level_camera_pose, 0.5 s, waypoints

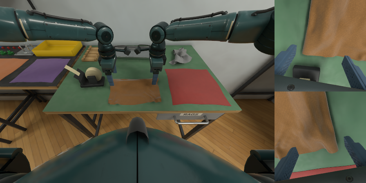R 84 348 400, 0 100 -1, 0 1 100, 88. L -126 347 391, 0 100 0, 0 0 -100, 88. Base. Head 0 50. Camera 1227, 0 77 64, 100 0 0
R521587350500600499500501600088 L468587348500600500500500400088 B500500500 E500500

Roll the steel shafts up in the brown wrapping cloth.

R523592352500600499500501600083 L469591349500600501499501400077 E501500
